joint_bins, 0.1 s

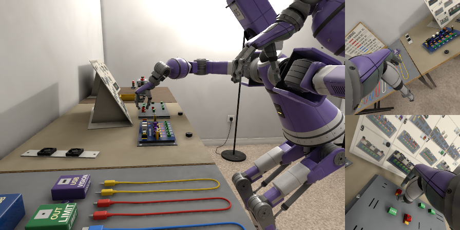R joints 124 49 -90 88 -116 61 -134, 664 -239 41, 0 0 -100, 100 0 0, 15, tips 15 26 124, 15 68 125, 6 43 74, -10 40 66. L joints 148 97 -61 127 100 -100 31, 348 367 259, 0 0 -100, -100 0 0, 96, tips 15 12 123, 21 -106 124, 4 -106 125, -13 -107 122. Torso joints 281. Base. Camera 634 942 317, -10 -96 -26, -99 10 1

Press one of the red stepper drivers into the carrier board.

127 128 128 128 127 128 128 30 128 130 128 128 126 128 128 128 128 128 128 128 128 128 128 128 128 128 128 255 128 128 128 128 128 128 128 128 128 128 128 128 128 128 128 128
